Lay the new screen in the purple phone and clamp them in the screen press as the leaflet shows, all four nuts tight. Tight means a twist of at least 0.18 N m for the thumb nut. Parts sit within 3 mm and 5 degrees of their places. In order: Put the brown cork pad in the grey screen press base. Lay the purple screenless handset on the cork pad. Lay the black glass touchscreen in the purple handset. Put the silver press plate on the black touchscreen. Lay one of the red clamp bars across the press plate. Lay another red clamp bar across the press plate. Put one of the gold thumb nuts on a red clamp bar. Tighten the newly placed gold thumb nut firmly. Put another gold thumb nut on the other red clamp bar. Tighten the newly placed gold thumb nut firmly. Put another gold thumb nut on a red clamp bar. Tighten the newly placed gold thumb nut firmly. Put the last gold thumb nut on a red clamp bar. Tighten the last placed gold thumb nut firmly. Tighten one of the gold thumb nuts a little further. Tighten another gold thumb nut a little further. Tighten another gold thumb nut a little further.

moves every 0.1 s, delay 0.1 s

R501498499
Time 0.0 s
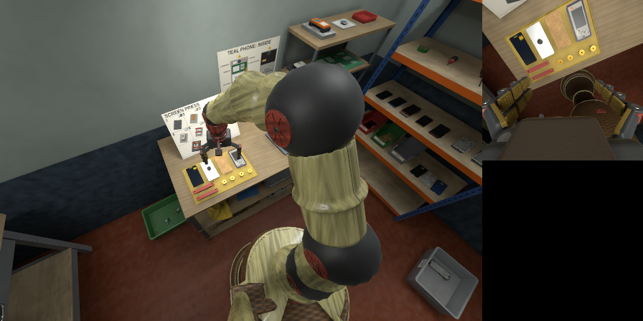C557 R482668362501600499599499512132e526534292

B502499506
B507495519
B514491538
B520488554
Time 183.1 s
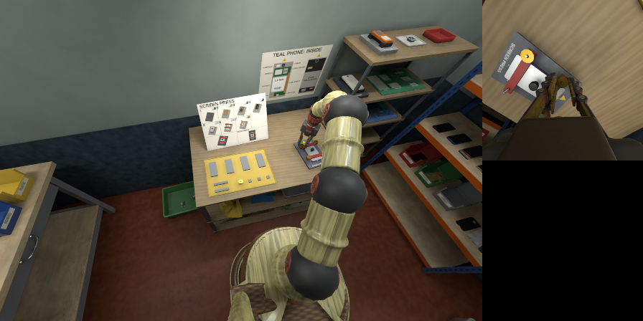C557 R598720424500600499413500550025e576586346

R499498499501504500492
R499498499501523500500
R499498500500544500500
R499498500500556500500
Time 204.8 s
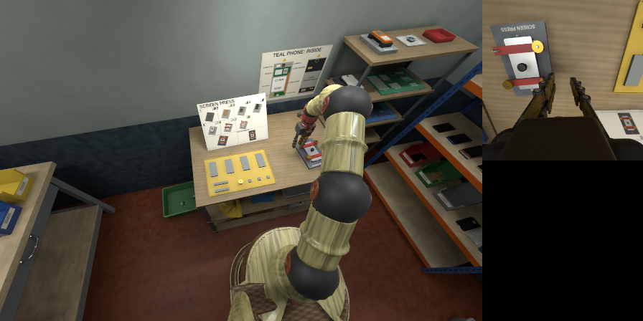C557 R585711416500600500405500468034e570574340

R452499470499467500500
R452498470500466501500
R451498469500464501500
R451498468499463501500
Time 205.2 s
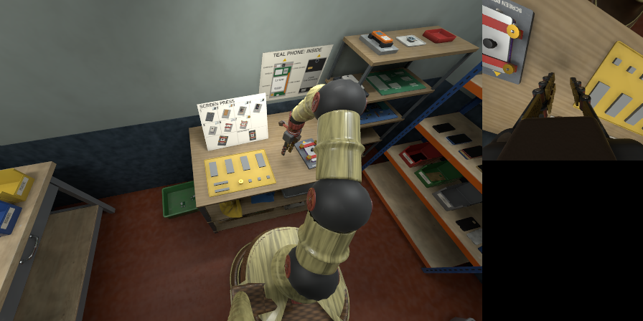C557 R566712404500600500430500428034e560566334

R451498469499463500500
R451498470499463501500
R451498470500463501500
R452499469500463501500
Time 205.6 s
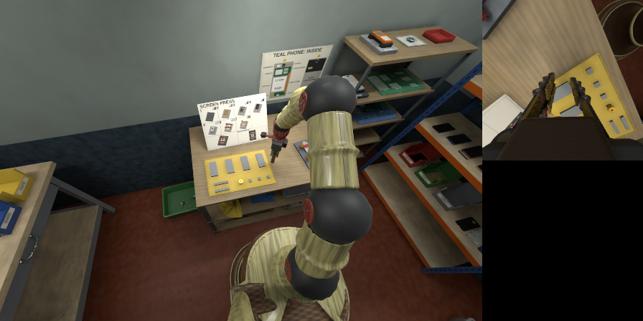C557 R547711392501600499475499403034e550560328

R452499469500463501500
R452499469499463501500
R452498470499464501500
R453498470499466501500
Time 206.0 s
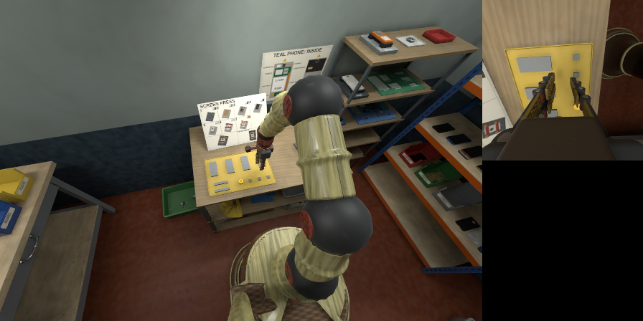C557 R528712380501600500526499404034e539556323

R453500470499467501500
R454505470499468501500
R457510472500470501500
R470516480500472501500
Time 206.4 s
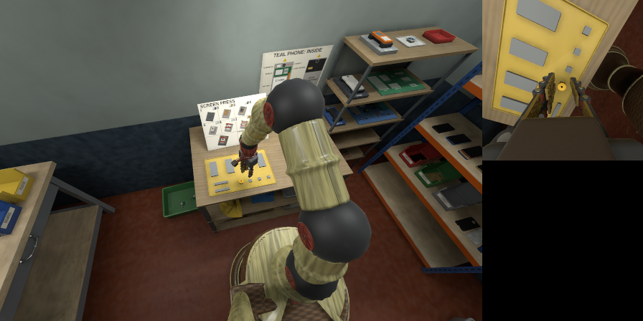C557 R510713368501600499566499425034e529555317

R484518489500475501500
R495513496499485501500
hold
R501498499500499501500
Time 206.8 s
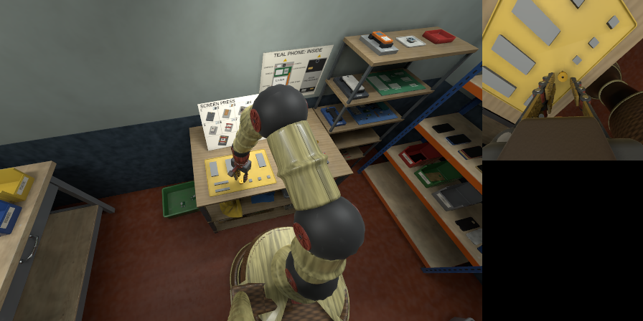C557 R503719364501600499585499447034e523558318

hold
hold
R500499500
R500503500
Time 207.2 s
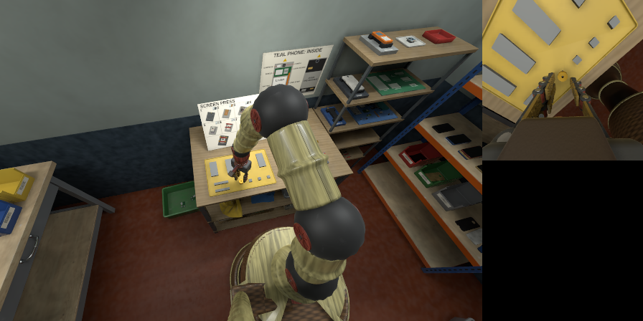C557 R503719364500600499585499447034e523558318

R501509499
R502514498
R502514499
R501512500
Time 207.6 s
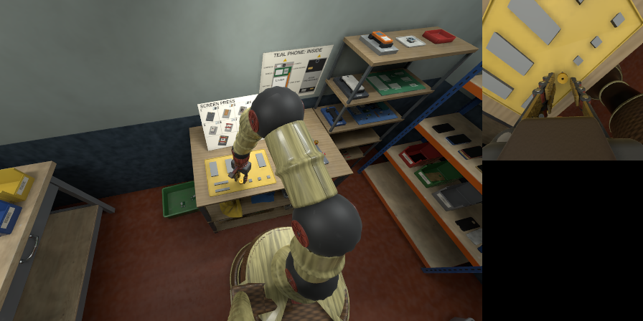C557 R503723364500600499585499447034e522561320

R501510499
R501506498
hold
R501499499
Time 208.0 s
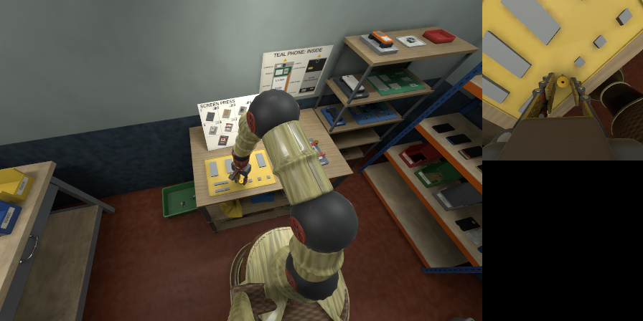C557 R503727364500600499585499447034e521564322

hold
hold
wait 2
R503498499
hold
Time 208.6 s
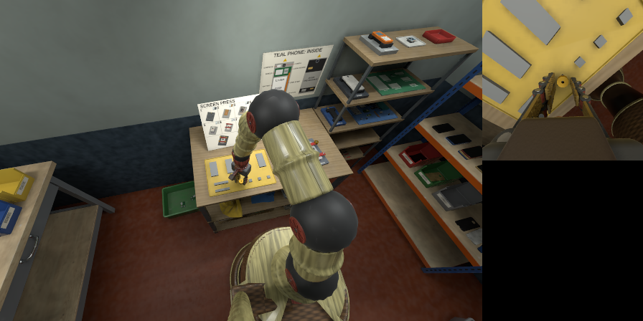C557 R503727364500600499585499447034e521564323

hold
hold
R501498499500501500483
hold
hold
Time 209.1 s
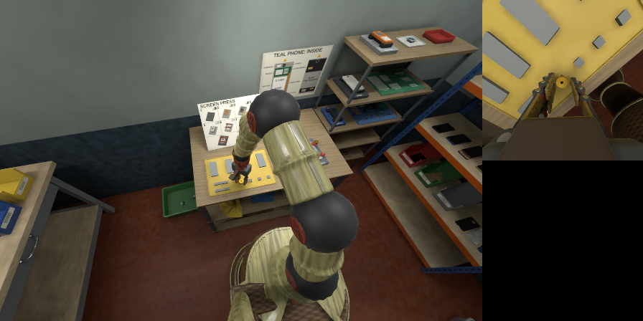C557 R504727364500600499585499447034e522564323

hold
hold
hold
hold
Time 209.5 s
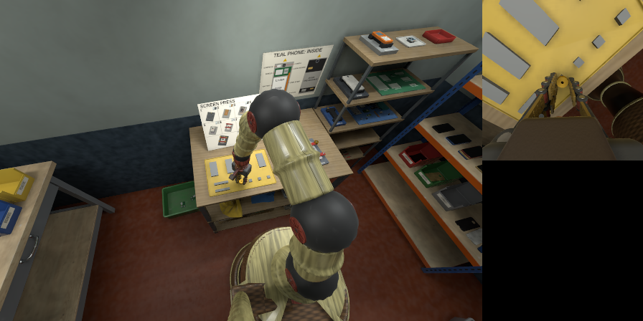C557 R504727364500600499584499446025e522564323

hold
R501499499500500500492
hold
hold
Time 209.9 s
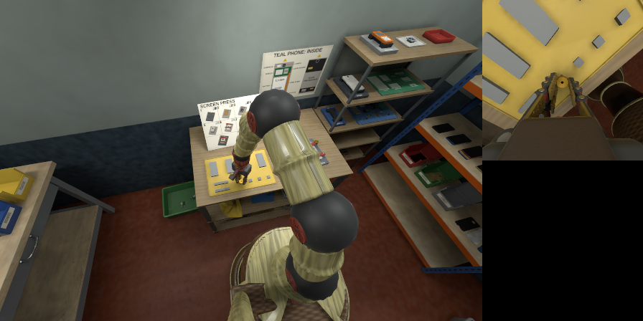C557 R504727364500600499584499446024e522564323

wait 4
R501488499
R502476500500498500500
R510463504501491501500
R523460507500483500500
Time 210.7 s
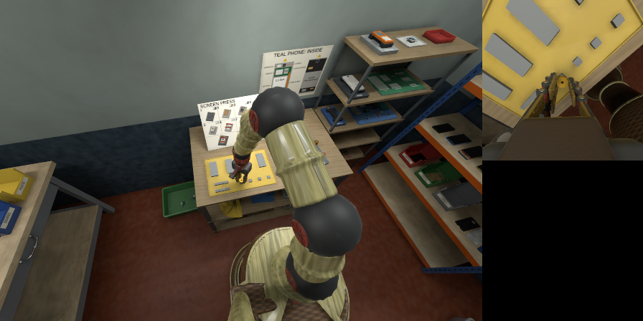C557 R504722364500600499586499448024e523561320

R538470513500476500500
R549484518500472499500
R555496519499469499500
R556499520500468499500
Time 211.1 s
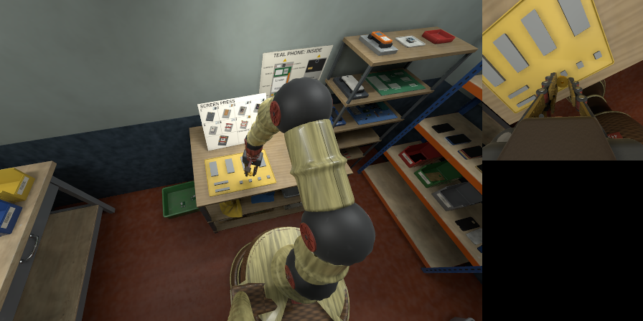C557 R519712370499600499598500479024e532554317

R555499519500467499500
R555498519501466499500
R556498519501464499500
R556499519501463499500
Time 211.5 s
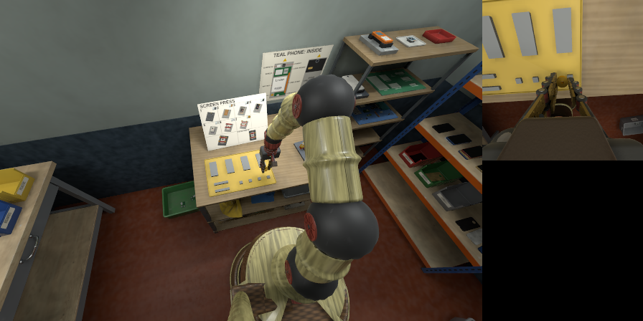C557 R540712378499600499597501525024e544555321

R556499519501462499500
R556499520500462499500
R556499519500462499500
R556499520501462499500
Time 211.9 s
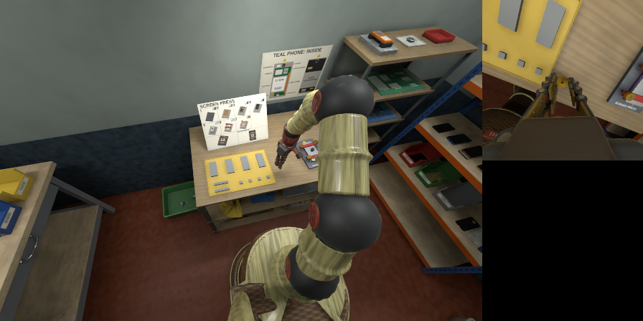C557 R561712386499600498571502570024e555558324

R555499519501461499500
R555499519501461499500
R555499519501462499500
R555499519501463499500
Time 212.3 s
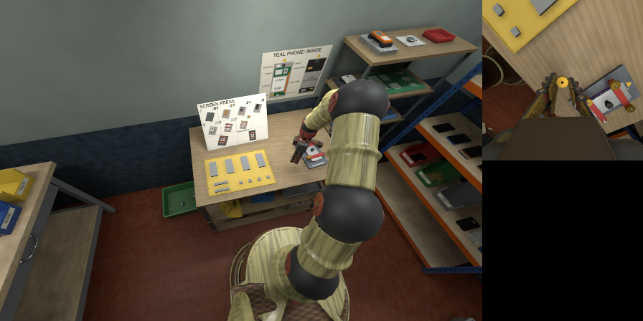C557 R583712394499600499526501597024e566562328

R555499519501464499500
R554499519501464499500
R554499519500465499500
R553499519500467499500
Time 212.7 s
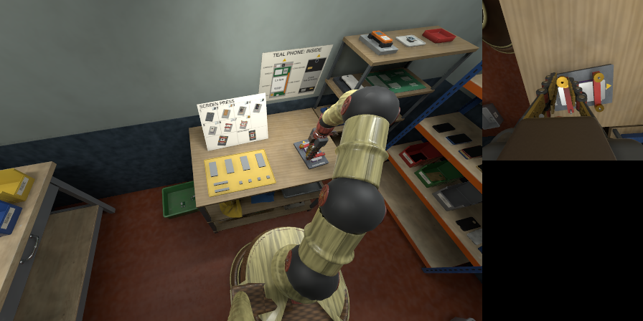C557 R604712402499600499476501597024e578569331

R553499519501469499500
R550500517501470499500
R541502514501472499500
R528505509501475499500
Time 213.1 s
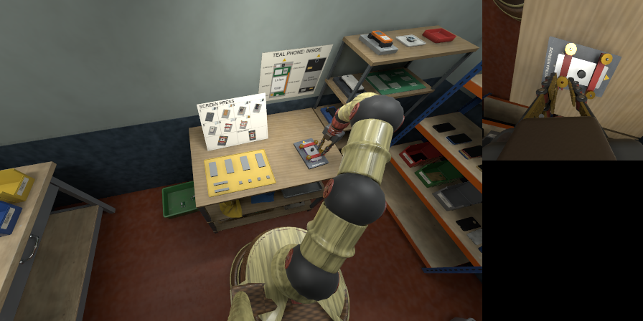C557 R625713409499600498438501578024e588578335

R513504504501484499500
hold
hold
hold
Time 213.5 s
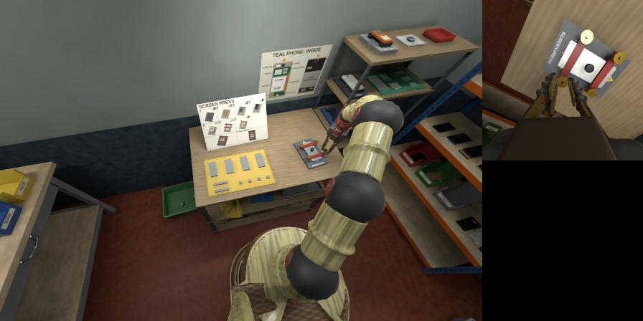C557 R630715411500600499424501565024e592582336

R499498499500500500500
hold
hold
R498498499
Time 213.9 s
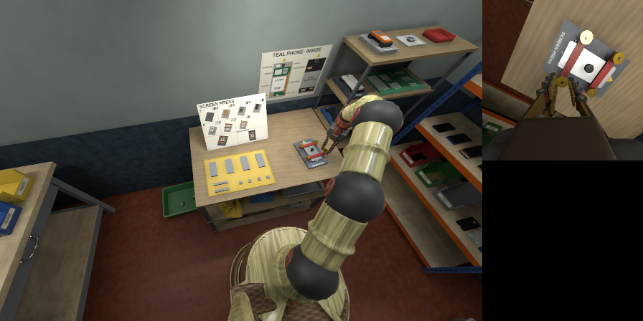C557 R630715411500600499424501565024e592582337

hold
hold
R499497499
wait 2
R499501499
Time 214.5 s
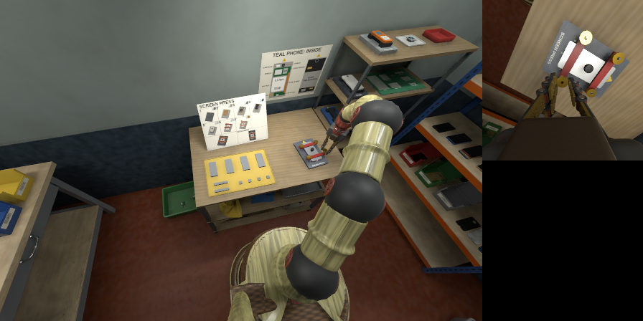C557 R630714411500600499424501565024e592582337

R499503500
R499505500
R499505499
R499505498
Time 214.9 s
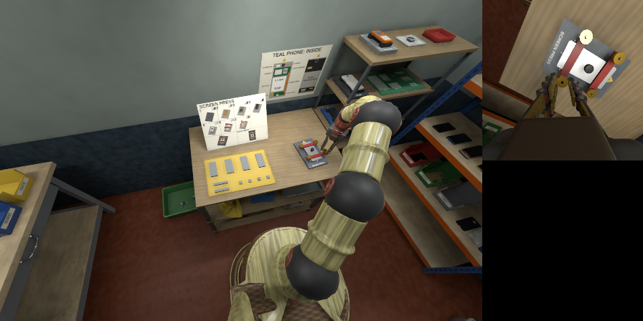C557 R630716412500600499424501565024e592583337

R499507498
R499510498
R499512498
R498512497
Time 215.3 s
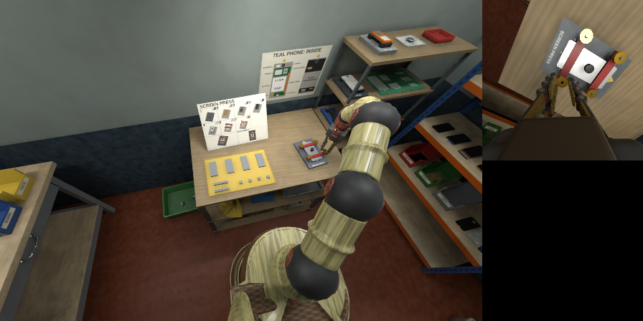C557 R631716413500600499424501565024e593585339

R498511497
hold
hold
R499498499501523500500
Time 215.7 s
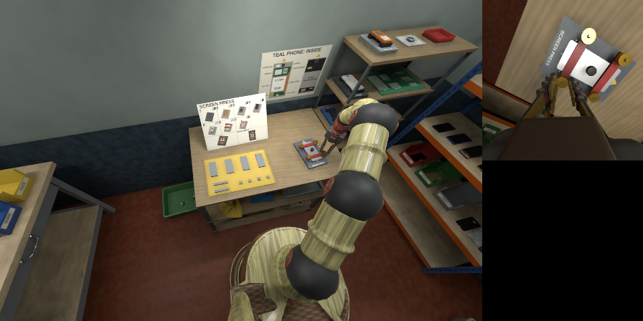C557 R630720412500600499424501565024e593586338

R499498500501546500500
R499498500500559500500
R499498500500559500500
R499498500500560500500
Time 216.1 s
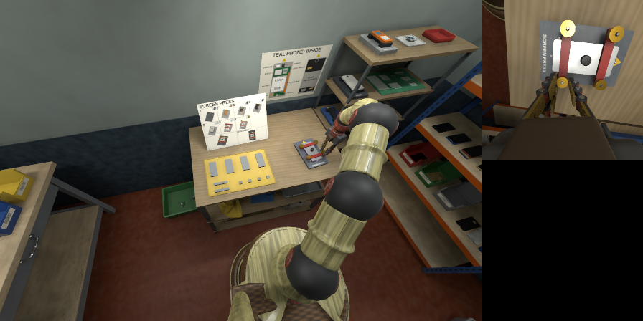C557 R630720412500600499464501593024e593586339

R499498500500560500500
R499498500500560500500
R499498500500559500500
R499498499500559500500
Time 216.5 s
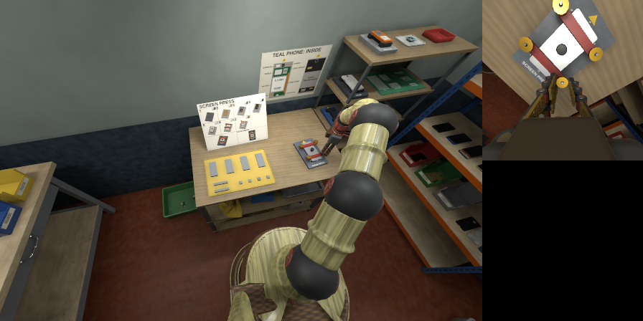C557 R630720412500600499545501589024e593586339

R499498499500559500500
R499498499500560500500
R499498499500560500500
R499498499500560500500
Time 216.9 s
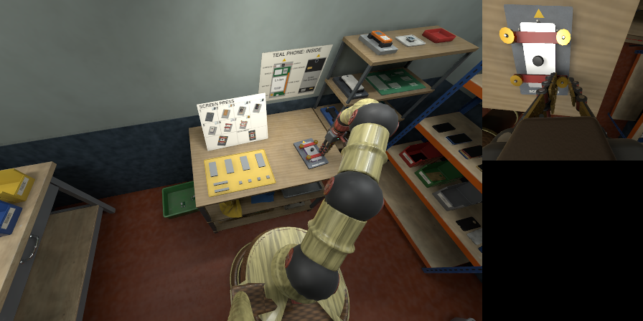C557 R630720412500600499596501529024e593586338

R499498500500559500500
R499498500500559499500
R499498500501560499500
R499498500501560499500
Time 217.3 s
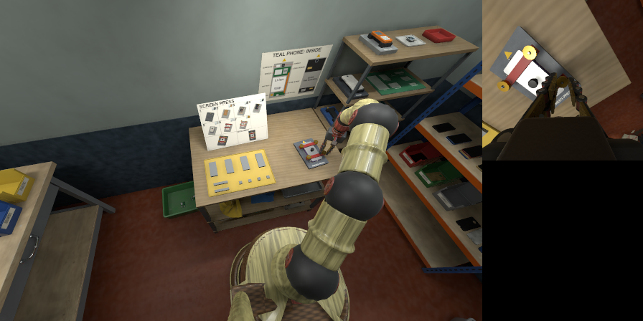C557 R630720412500600498586500449024e593586339

R499498499501560500500
R499498500500559500500
R499498500500559500500
R499498500501560500500
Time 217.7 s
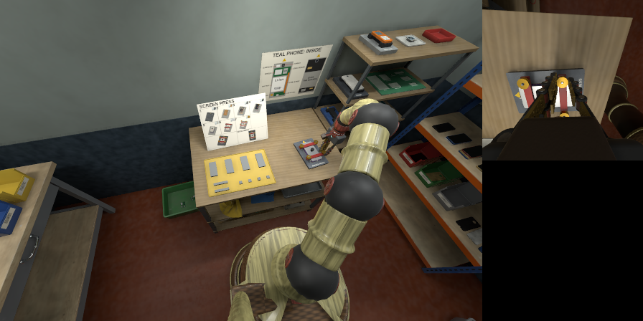C557 R630720411500600499521499402024e593586338

R499498500501560500500
R499498500500560499500
R499498500500560499500
R499498500501560499500
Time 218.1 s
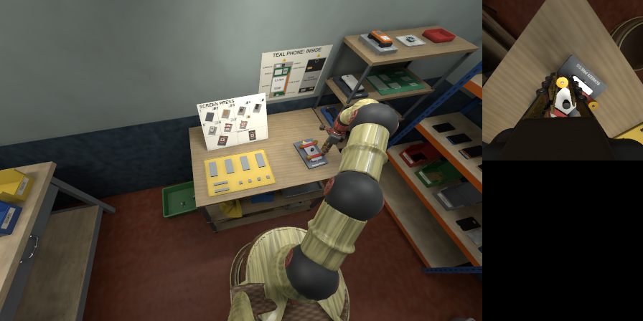C557 R630720411500600499443499418024e593586338

R499498500501559500500
R499498500501559500500
R499498500501556499500
R499498500500537499500
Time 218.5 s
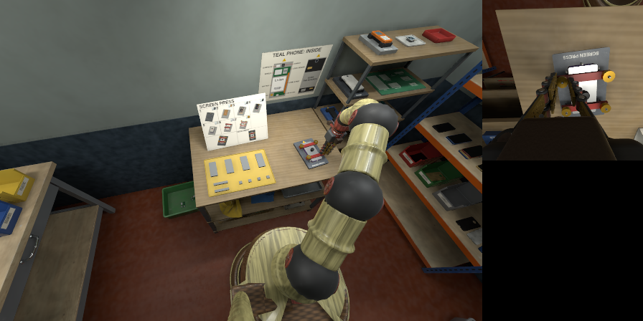C557 R630720412499600499401499486024e593586338

Re502499506
R499498500500503500500
hold
hold
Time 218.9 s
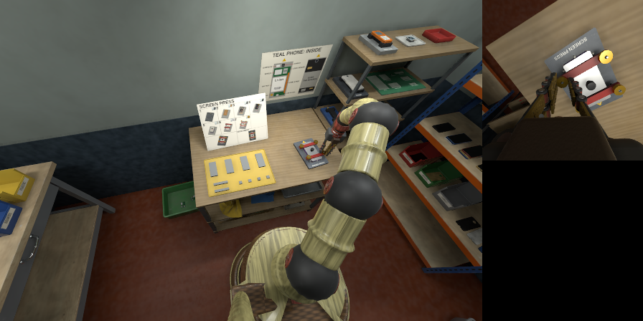C557 R630720412500600499402500519024e593586339

R499498499501499500510
hold
hold
hold
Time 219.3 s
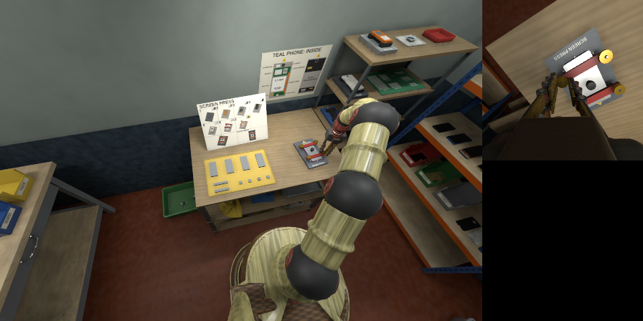C557 R630720412500600499402500519024e593585339

hold
R499498499
hold
hold
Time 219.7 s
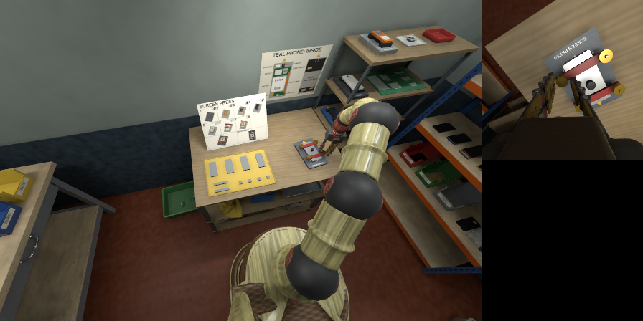C557 R630720412500600499402500519034e593585338

R499498498500488500500
R499498498500466499500
R499498498500448499500
R499498499500441500500
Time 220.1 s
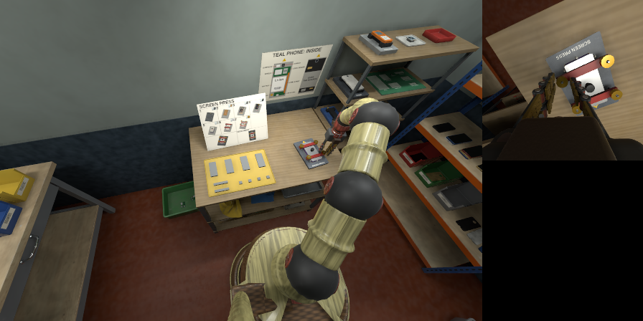C557 R630720411500600499400500500034e593585338

R499498498500440500500
R500498498500441500500
R500498498500441500500
R500498499500440500500
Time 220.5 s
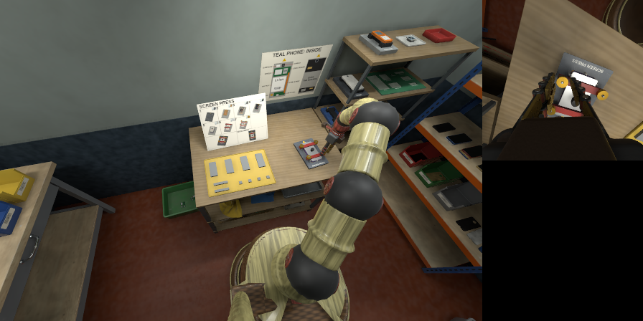C557 R630720411500600499432500427034e593585338

R499498499500440500500
R499498499500441500500
R499498499500441500500
R500498499500440500500
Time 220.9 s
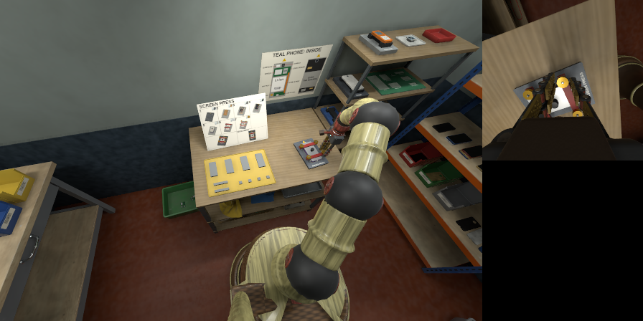C557 R630720411500600499507499400034e593585338

R500498499500440500500
R500498499500441500500
R499498499500441500500
R499498499500441500500
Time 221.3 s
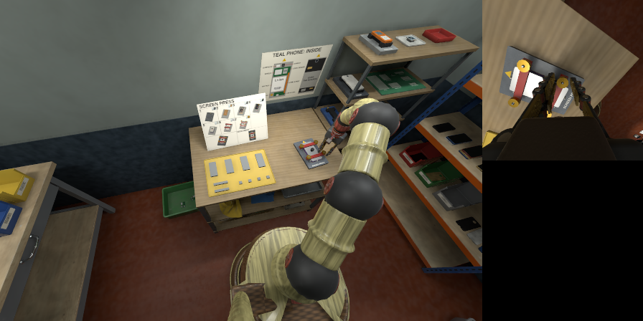C557 R630720411499600499578500438034e593586338

R499498499500440500500
R499498500500440500500
R499498500500440500500
R499498500501441500500
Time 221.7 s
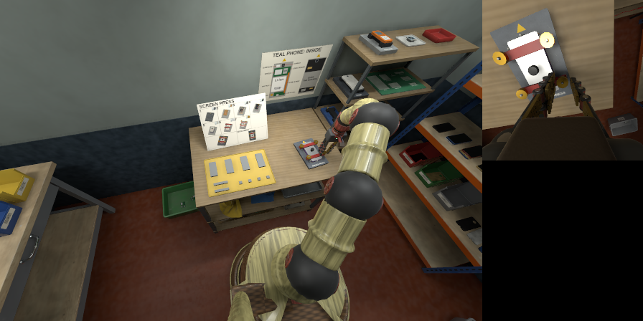C557 R630720411499600499599501515034e593586339

R499498499501441500500
R499498499501441499500
R499498499500440499500
R499498499500440500500
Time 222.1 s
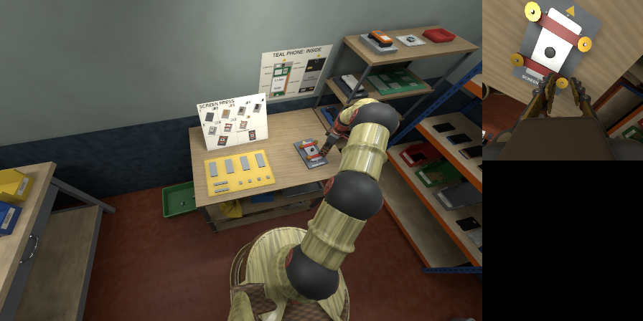C557 R630720412500600499557501582034e593586338

R499498499500441500500
R499498499500441500500
R498498498500440500500
R499497499500440500500
